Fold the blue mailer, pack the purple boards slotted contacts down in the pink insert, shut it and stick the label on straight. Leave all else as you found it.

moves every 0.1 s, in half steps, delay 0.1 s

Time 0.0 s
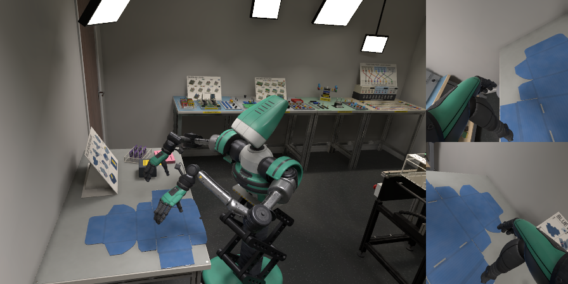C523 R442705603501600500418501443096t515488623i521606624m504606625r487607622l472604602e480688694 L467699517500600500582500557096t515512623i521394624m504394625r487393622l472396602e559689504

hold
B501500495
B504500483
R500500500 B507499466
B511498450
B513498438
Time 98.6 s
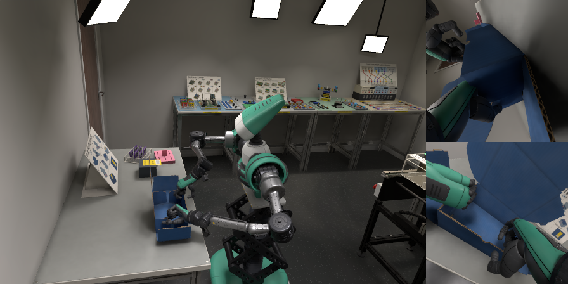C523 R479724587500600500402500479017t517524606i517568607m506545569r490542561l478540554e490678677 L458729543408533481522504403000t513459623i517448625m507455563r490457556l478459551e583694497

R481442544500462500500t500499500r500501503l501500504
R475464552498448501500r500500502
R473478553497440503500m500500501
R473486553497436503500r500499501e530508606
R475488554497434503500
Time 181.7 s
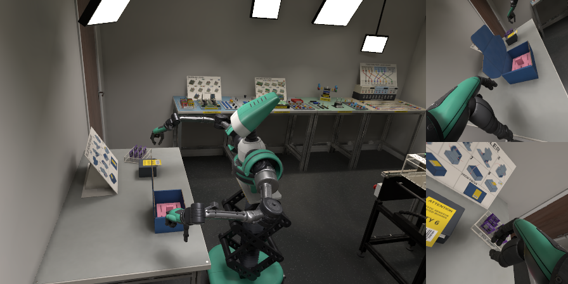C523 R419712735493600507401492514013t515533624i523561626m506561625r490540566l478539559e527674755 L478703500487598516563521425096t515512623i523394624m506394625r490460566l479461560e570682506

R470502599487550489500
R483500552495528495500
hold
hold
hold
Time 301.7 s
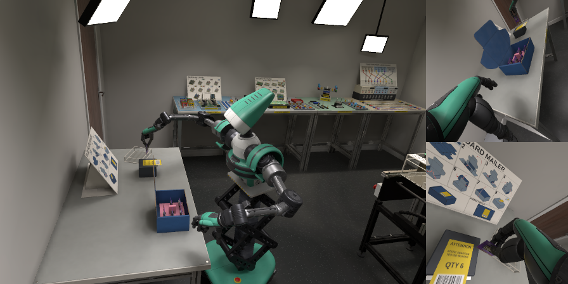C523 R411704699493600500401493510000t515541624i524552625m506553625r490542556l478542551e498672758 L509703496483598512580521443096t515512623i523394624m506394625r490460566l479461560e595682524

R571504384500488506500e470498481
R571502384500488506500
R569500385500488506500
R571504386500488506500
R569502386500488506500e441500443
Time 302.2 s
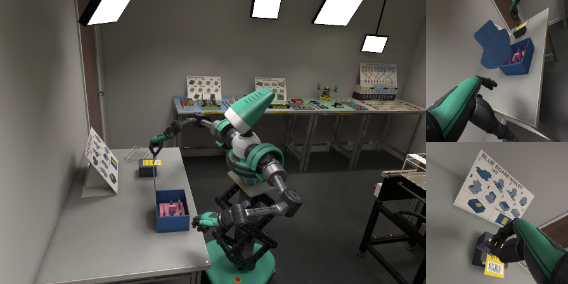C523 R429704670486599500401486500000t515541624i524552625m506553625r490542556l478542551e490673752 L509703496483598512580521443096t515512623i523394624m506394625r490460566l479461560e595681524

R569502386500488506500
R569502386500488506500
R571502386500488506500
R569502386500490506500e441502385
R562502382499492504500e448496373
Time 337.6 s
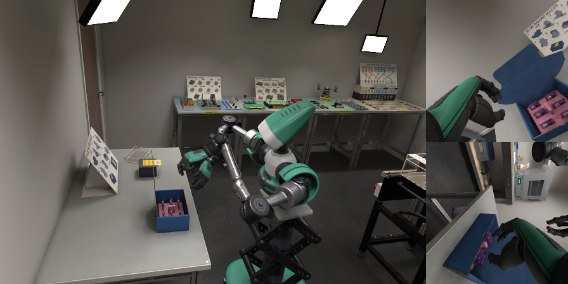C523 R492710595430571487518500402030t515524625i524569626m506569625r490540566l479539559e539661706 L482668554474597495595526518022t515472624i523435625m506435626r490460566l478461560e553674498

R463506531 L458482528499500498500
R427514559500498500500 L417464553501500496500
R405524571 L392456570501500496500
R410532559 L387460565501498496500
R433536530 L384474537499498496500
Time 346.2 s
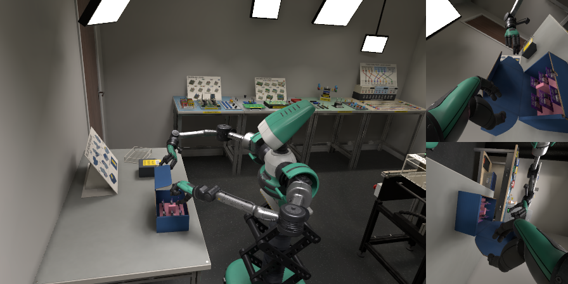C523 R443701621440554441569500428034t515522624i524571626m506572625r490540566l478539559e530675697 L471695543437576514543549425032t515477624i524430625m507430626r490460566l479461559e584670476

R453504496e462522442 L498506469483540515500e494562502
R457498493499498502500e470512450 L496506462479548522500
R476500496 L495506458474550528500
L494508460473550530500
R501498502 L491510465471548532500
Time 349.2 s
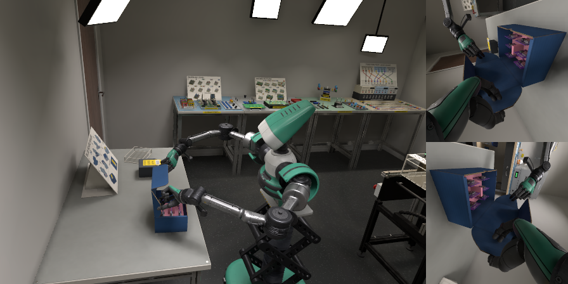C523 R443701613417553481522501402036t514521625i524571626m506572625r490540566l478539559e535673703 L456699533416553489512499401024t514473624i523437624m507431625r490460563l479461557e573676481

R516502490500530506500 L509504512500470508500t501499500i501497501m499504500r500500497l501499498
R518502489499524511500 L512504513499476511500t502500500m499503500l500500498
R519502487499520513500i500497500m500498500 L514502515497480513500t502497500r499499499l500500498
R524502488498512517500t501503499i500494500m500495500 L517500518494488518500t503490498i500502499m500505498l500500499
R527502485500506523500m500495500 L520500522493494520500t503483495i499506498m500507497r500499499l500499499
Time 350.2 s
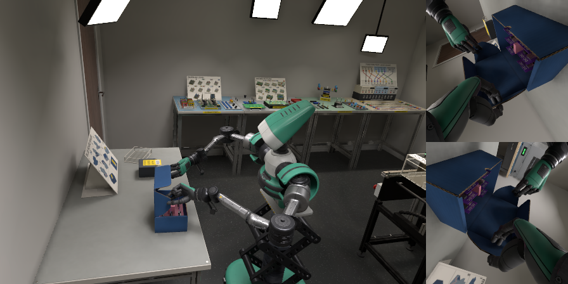C523 R455702606404527500500500400026t515519625i524559626m506561625r490540566l478539559e538680706 L464700543409526467534500406004t516461621i522443623m506441623r490458557l478459552e578684480

R520502480499498519500i500494500m500495500 L513500526494504518500t500493498m500507498r499499499
R516500483499496513500i500493500m500495500 L508500523495504514500t500492498m500505499l500500499e497514505
R512500482500496506500m500495500 L506500521498504507500t500491498i500503500
R509500485m500495500 L503498518t500491497i499504499m500505499
R507500488t500507499i499496498m500499499 L502498514t500491497i499506499m500506498
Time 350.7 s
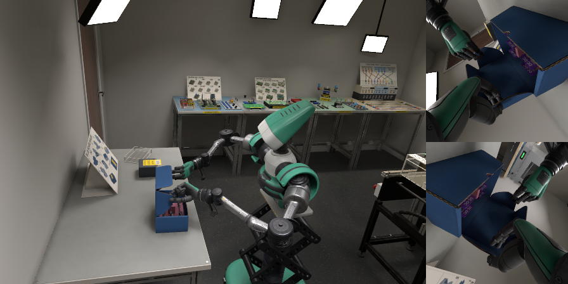C523 R458702602402517497503500400018t515519625i524551626m506554626r490540566l478539559e538685705 L466700549406517469531500405000t516459622i523445623m506445623r489457556l478459551e577687481

R506498490t501515498i498494498m500497498r500500499l501500499 L501498510t500491497m500507498
R504500491t502522495i497492496m499495496r500500497l501500497e493494496 L501498510t500490496i499506498
R507504494501500502500t502521494i498492496m499493496 L506502507i499506498
R512508499t501517495i498493497m499493497r500500497l501500497 L512508505501500502500t499488496i499506498
R515512502501500502500t501513496i498491496r500500497l501500498 L518512504499500502500
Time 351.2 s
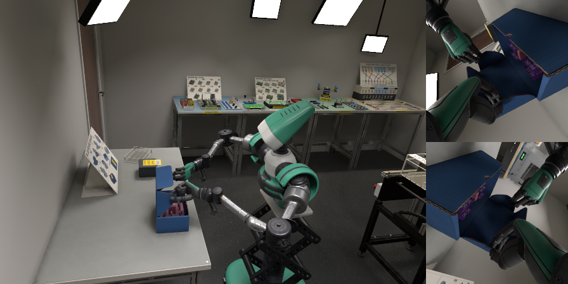C523 R459702600401517497503500400000t515533623i523546624m505548621r490540563l479539557e537684704 L467700551406517469531500405000t516460622i522446624m506446624r489457556l478459551e576688481

R518516504499500504500t501513496i496490496m500496499l500500498 L519516503499500504500i499507497m500506497
R520520505499500504500t501515495m500495499r500500497l500500498 L519520503499500504500t500488496i499508497m499507497
R520524505501500504500t502517495l500500498 L520524505499500504500
R518524506502500506500r500501497l500501498 L519526503499500504500
R518524506500500506500 L519526501499500504500t500486495
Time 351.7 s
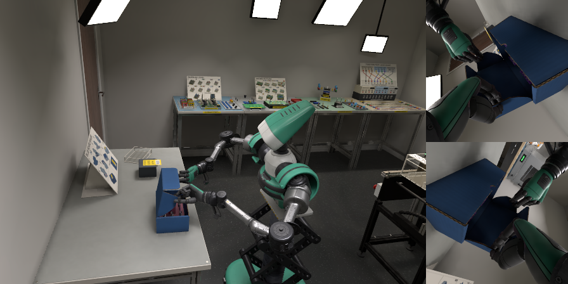C523 R464707601401513496504500400000t514532623i518545624m506545622r491540559l479540553e539687705 L471704552406513469531500405000t515461623i523447624m505448623r489457556l478459551e579692481

R516526506499500504500 L518528499499500502500
R514528505499500504500i502491496m500496498r499501499l500501499 L515528500497500503500
R514528505 L514530498499500504500
R510528508501502504500 L512528499499500504500
R507524511i498493497m499495498r500501499l500501499 L510524497
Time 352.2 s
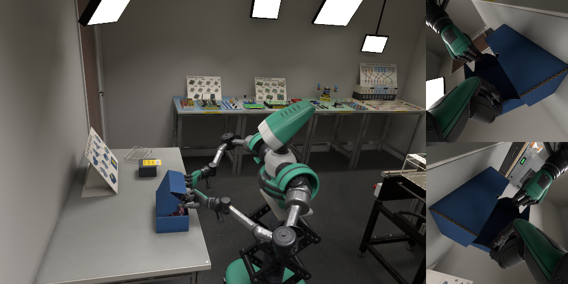C523 R469713602400508496504500400000t515533624i523545624m506546623r490541557l478541552e542692707 L476711551405508469531500405000t514461623i523447624m505448623r489457556l478459551e584698480

R503520512501502502500 L505520497498500501500
R499514511
Ri497491496m499494497r500501499 L499506498t502485494i499507497m501505498
L498504501500498500500
L498504501
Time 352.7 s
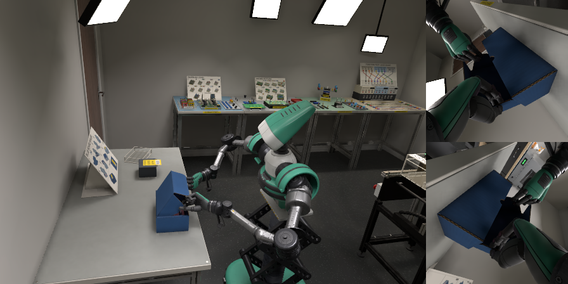C523 R469715602400507496504500400000t515533623i522546624m504546623r490542556l478542551e543693707 L477713551405507470530500405000t514461623i523448624m506448623r489457556l478459551e586699480

hold
Lt502488496i499506498m499503499
Lt501495498i499502499m500501499
L498506501t500501500i500499500m500499500
L505506503t500501500
L514506505t500501500i500498500m500498500
L527502509t501501500i500497500m500497500
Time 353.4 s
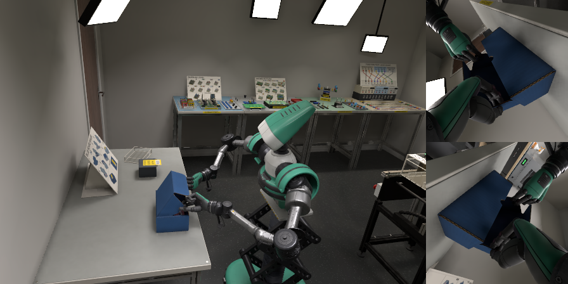C523 R469715603400507496504500400000t514533624i521546624m504546623r490543556l478542551e543693707 L478714551405507469531500405001t513463624i523447624m507447623r489457556l478459551e586700480

L538500513t501505500i500494501m500493501r500500501l500500501
L548498510t502510500i501489501m500489501r500501502l500501504
L549498497t501504500i501495501m500496501r500502506l500501503
L539494461503498497500t501506501i500493501m500493501r500501504l501502505
L525492423508494490500t500509501i500490501m500490501l501500503e562446469
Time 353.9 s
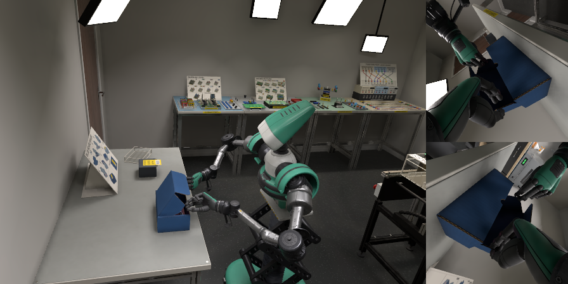C523 R469715603400507496504500400000t514533624i521545624m504546623r490543556l478542551e543693707 L487714553405507469531500405019t515471624i524437625m507437624r490458559l478459554e591699478

Rm501493496 L511488416519484478500t500514500i500484500m500484500r500500502l500499503e549440473
L502484431528474466500t500517500i500482500m500483500l500500502
L492476446534468458500t500516500i500484500m500484500r500500502l500500502
L481470453534464456500r500500502
R499502502 L470460465532462456500t500505500r500500502l501500501
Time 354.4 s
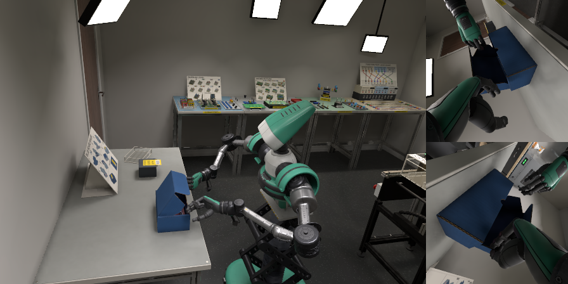C523 R469715603400507496504500400000t514532624i521545624m503546623r490543556l478542551e543693707 L491711534418538457549509414062t515492625i524415626m507415625r490459563l478460558e599686473

L459452478532462458500
L453448488532462458500r500500501
L449446495533460460500r500501501l500501501
L449442503532458463500
L450440513533456467500e395470555
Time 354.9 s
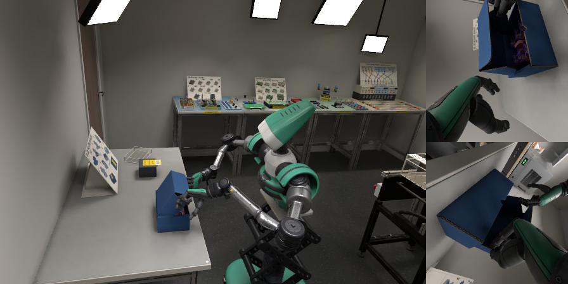C523 R469715603400507497504500400000t514532624i521545624m503546623r490543556l478542551e543693707 L481700528455575452579508439067t515495624i524412626m507412625r490460565l478461559e576683480

L458444530531454469500
L467446546532452473500l501500500
L479452559533450477500
L484458566535448483500
Rt503517494m502492495 L488464571536450486500
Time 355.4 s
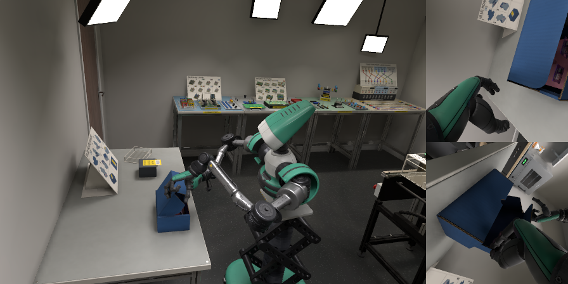C523 R469715603400507497504500400000t514532624i521545624m503546623r490543556l478542551e543693707 L474688537491593465596499473067t515495624i524412626m507412625r490460566l479461560e557676494

L489470575537450490500
L486482580535454493500
L483496583534460495500e467494556
L481522586522476498500e474504550
L481544584e479516547
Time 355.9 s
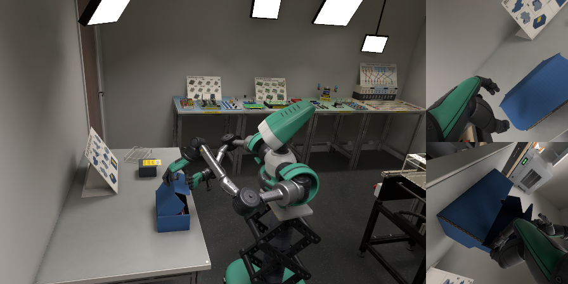C523 R469715603400507497503500400000t514532624i521545624m506545622r490543556l478542551e543693707 L471683558508600497599492513067t515495624i524412626m507412625r490460566l479461560e545672510

L487556559502498501500e487524530
L494552524
L501534502
hold
Ri500493497 L500502500
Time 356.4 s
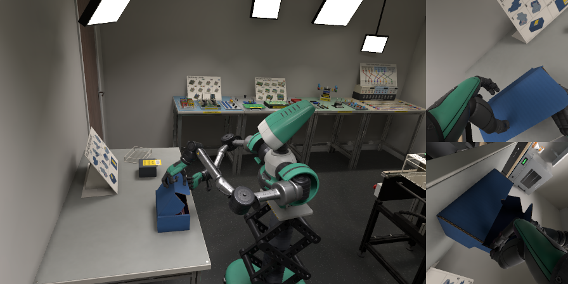C523 R469716603400507497503500400000t514532624i521545624m506545622r490543556l478542551e543693707 L469694570508600502598492517067t515495624i524412626m507412625r490460566l479461560e543677516

hold
Rt503520493i498492496m499492495r500501500 L501502502t500498500i500501500m500502500
Rt504531486i495488494m498487491r500500501 L512510505497498511500t500497500
Rt504527489i495489494m499488492 L525520510496496524500t501485500i499507500m499507500r500500498l500500498
Rt501511497i499495498m499495497r500499500 L525520510496496524500t500498500i500503500m500502500r500500501l500500499
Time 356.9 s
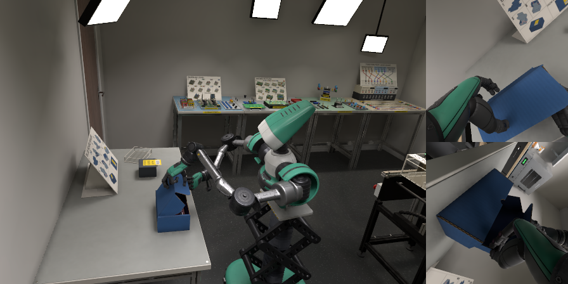C523 R469716603400507497504500400000t514532623i522545624m506545622r490543556l478542551e543693707 L470695571503600500598497518064t514493624i524413626m507414625r490460566l479461560e544679513

R498500501t500499500i501500500m500501500r500500499 L516518506496498516500t502490500i500504500m500505500r500500499l500500499
R502498501t500498500i501501500 L505518503498500507500t502503500i500501500m500501500r500500501l500500501
R511498501t501498500i501501501m500502500 L503516503499500504500t503504500
R527496501t501498500i501502501m500502500 L502516501t503504500i500502500
R542496503t501496500i501507501m500507501r500500501 L502516501499500502500t504503500
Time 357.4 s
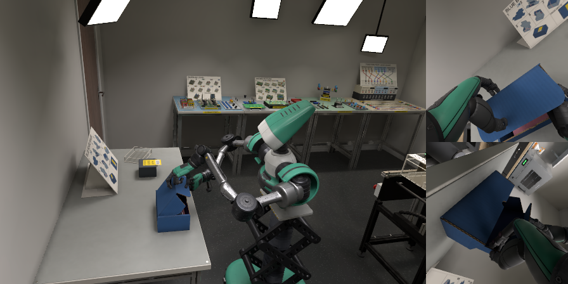C523 R470717603400506497504500400002t514530624i524546624m506547622r491542555l479542550e544694708 L472696571493600499598507519060t513490624i524415626m506415625r490460566l478461559e545681511

R552494507t500490500i502518501m501517502r500499502l499499504 L502514499497500505500m500501500
R549500520t500490500i500519501m501517502r499499505l500498506 L502506499t503500500
R524496552t500496501m501512502l500498504 L504506501500500506500
R495494582499500496500t500502500m500505501r500499506l501498504 L506508500499500511500t500497501i500500499
R479490576494498479500t500505500m500502501r500499505l501499503 L506512500496500518500t499491501i500503500m500504500
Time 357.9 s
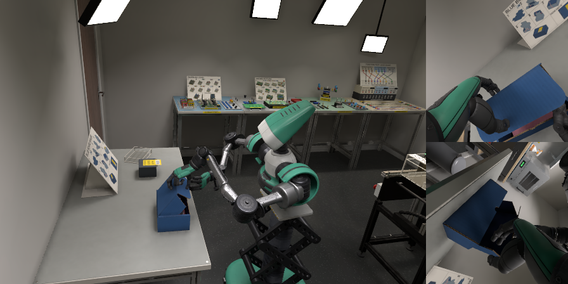C523 R480716608400507497503500400031t515519624i525565626m506565624r490541560l478540555e551691713 L473698572489599498598511519063t517493624i524415626m506415625r490460566l478461560e546682510

R480488551487496458500t500505500r500499505l501499503 L509516502495500522500t499491500r500499498l501500498
R482484525483494451500t500504500r500500502 L508518500495500522500
R484486517483496453500r500500501l500500501 L508518500495500522500t500494499i500504500m500504499r500500497l501500498
R483488515485498458500 L508516500495500522500i500505499m500506499r500500498l500499498e512508484
R483490513485498460500 L509516502495500520500t499495500i500506500
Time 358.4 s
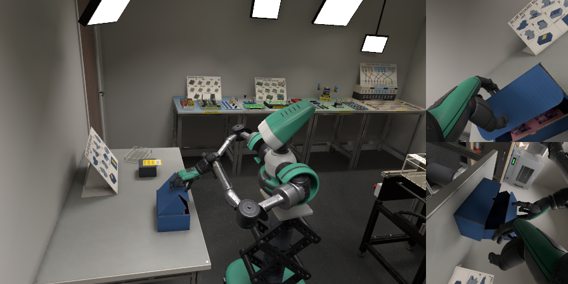C523 R476714620407536491505489401026t515526624i524567626m506567625r490540565l479539559e560679720 L474701572472596494594529518054t516485624i524417626m507417625r490459564l479461558e549686506

R482490509486498464500 L506514500496500518500m500506500r500499498
R483488507487498466500 L506514500496500518500t500495500l500500499
R483490507485498467500 L506514500496500518500i499504500r500499497l500500498
R481490507483498465500e484486494 L506514500496500518500t500497500
R477488506482500463500 L504516501497500519500t500499500i500502500m500502500
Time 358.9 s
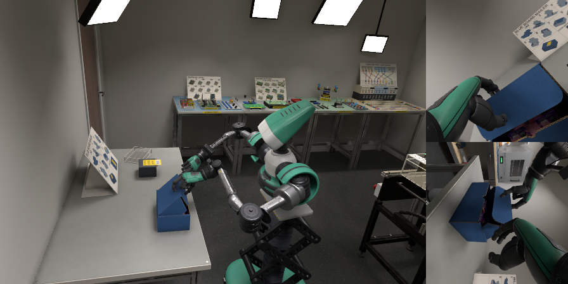C523 R471712623425564483500474403025t515526624i524567626m506567625r490540566l479539559e558675720 L475704572454589491587546517047t515482624i524421626m507421625r490459560l478460555e552689503

R473484507482500461500 L506516500495498522500t500500499i500501500m500501500r500500501
R469486506476498455500e474510486 L506520500496498524500t501500500i501500500m500499500r500500501l500500501
R460482506466498449500 L506522500495500526500t500501500i500499500
R456482505460496449500 L506526500495500526500
R450480507457494454500 L509526502495500526500
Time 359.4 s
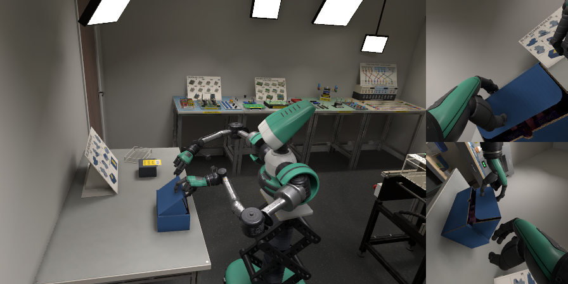C523 R465710624450581469489458410025t515526624i524567626m506567625r490540566l479539559e553676717 L476708572439578488577562515048t515483624i524420626m507420625r490458560l478460555e554693502

R449480509453492456500 L509528502496500524500e506516498
R453482510457494464500 L508526500495500520500
R472490505474496478500 L508526500496500516500
R490496501 L506522500497500513500
L504514501
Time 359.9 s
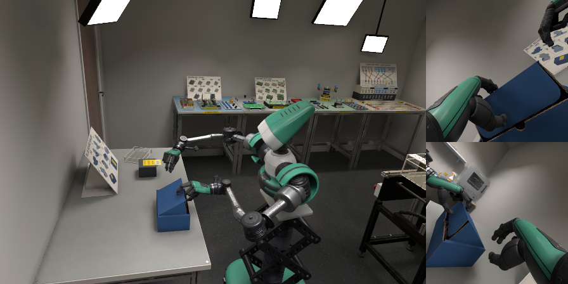C523 R455705625480577439475436427025t515526624i524567626m506567625r490540566l479539559e543682710 L479714573425564485563577512049t515483624i524419626m507419625r490458561l478460555e556698501

Lm500502500
Li500502500
hold
hold
L506502500504500476500t501501501i500501500m500501500
L513504503508502452500t501503501i500498500m500499500e498482494
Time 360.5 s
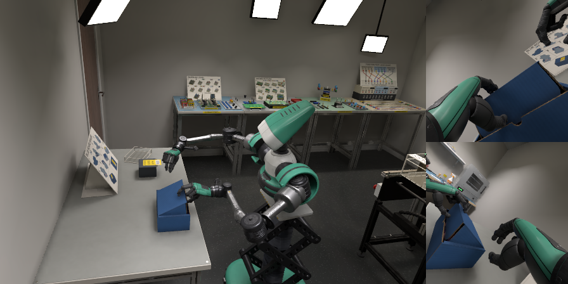C523 R455705625479577439475436427025t515526624i524567626m506567625r490540566l479539559e543682710 L479715573424563485562578512049t515484624i524419626m507419625r490458561l478460555e556698501

Re502508499 L516504504510502444500t501504501i500497500m500497500e495478497
L516506504510502444500t500504500i500497500e490480503
L513510503508500446500t500502499m500499499e489486505
L509512502509500450500t500500499e488488509
L504514501507500457500
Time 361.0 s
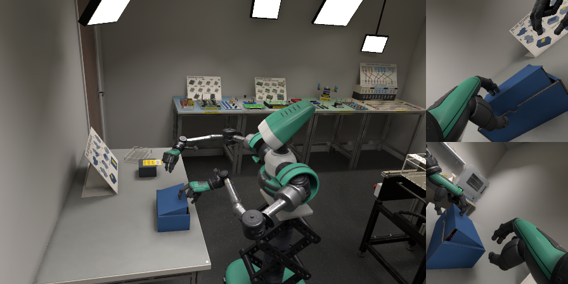C523 R455705625480577439475436427025t515526624i524567626m506567625r490540566l479539559e543683709 L484717574457590492589544516059t516488625i524414626m507414625r490458561l478460555e555694502

L504518501507500463500
L502518501505502472500m500503500
L502520499503500481500
L500518500501500489500i499502499m500503500
L500518500
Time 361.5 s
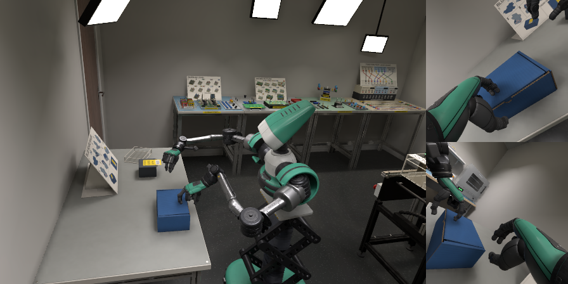C523 R455705625479577439475436427025t515526624i524567626m506567625r490540566l479539559e543683709 L485722574485599497597516517058t516488624i524414626m507414625r490458561l478460555e553694504

L500516500m500503501
L502516499i500501500
Li500501501
hold
hold
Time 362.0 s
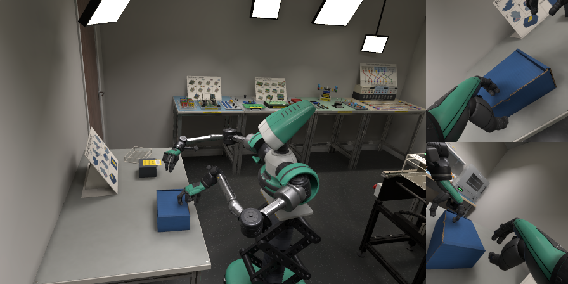C523 R455705625479577439475436427025t515526624i524567626m506567625r490540566l479539559e543683709 L485723574485599497597516517057t516488624i523415625m506415625r490458561l478460555e553695504

R512508484497518503500 L502466491t499496500i501505500m500505501r500501506l501501504
R526512466493536506500 L506422476501500496500e498464484
R537514459492546508500 L517410440t499496500i500505500m500505500r500501504e521458455
R536508464492548508500 L532438409t500497500i500505500m500505500e550472431
R531504467492544508500 L534466400501498502500t500497500i500502500m500503499e565486427
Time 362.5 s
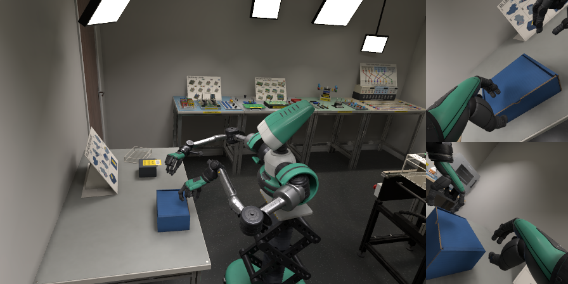C523 R458707620465574442464433436025t515526624i524567626m506567625r490540566l479539559e549683714 L487712569486599497597514517049t515484624i524420625m506420626r490460566l479461559e554690500

R524502473492538508500 L528482412t501484497i499508499m500508498r500500498l500500499e564492438
R517506479493536506500 L525490421499498502500t500498500i500502500m500502500r500500501l500500501e566492443
R519512476493540506500 L528490410499498504500t500503500r500500501l500500501e583488439
R523512469492548508500 L535486391497498505500r500500501e606480433
R528512464492552508500 L542486377499498504500m500499500e626472436
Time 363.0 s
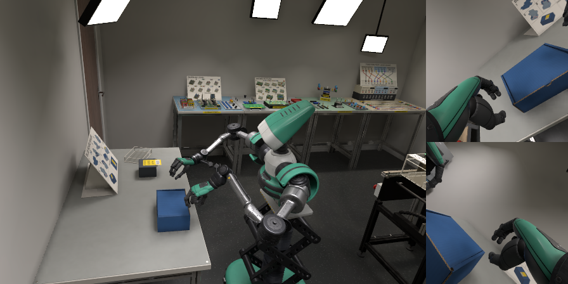C523 R464709614442567454449426456025t515526624i524567626m506567625r490540566l479539559e550677715 L494706546483599497597517519037t515478624i523426625m506426625r490460566l478461560e572687483

R530510463492552508500 L542484377499498504500m500499500
R521510476495538505500 L529490416499498504500
L512494466
R498502501
hold
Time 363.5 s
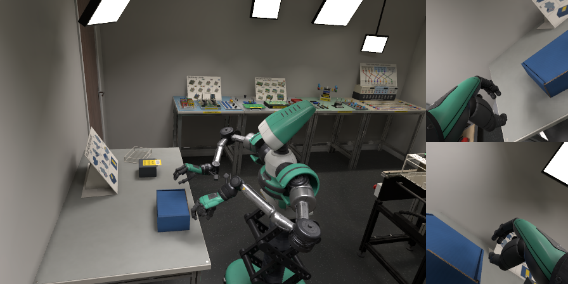C523 R469711608426562474442421480025t515526624i524567626m506567625r490540566l479539559e540682707 L503704522479598496596521520042t515482624i524425625m506425625r490460566l478461560e597681473

hold
L501500498 B500496499
B501487497
B503475494
B504464491
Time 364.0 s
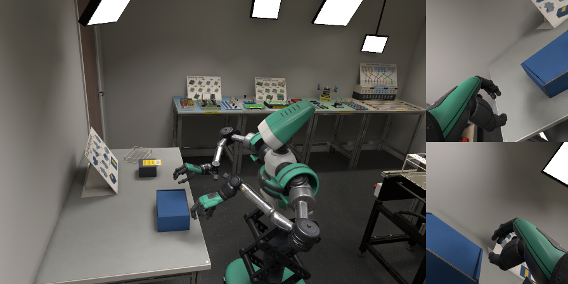C523 R469711609425562475442421479025t515526624i524567626m506567625r490540566l479539559e539682709 L502704524479598496596521520042t515482624i524425625m506425625r490460566l478461560e596681475

B505453489
L498498507 B506445487
B507439485
B507435484
B507433484
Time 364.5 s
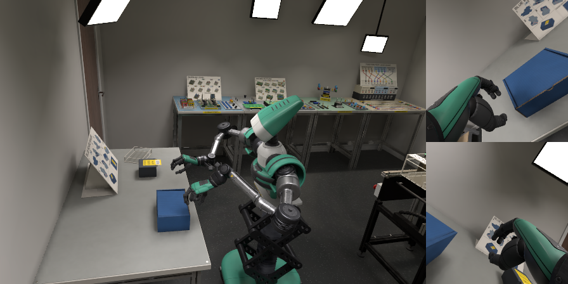C523 R461711639425562478441421482025t515526624i524567626m506567625r490540566l479539559e536682735 L491704553479598496597521515042t515482624i524425625m506425625r490460566l478461560e583681499

B506434484
B506436484
B506441486
B506448488
B505457490
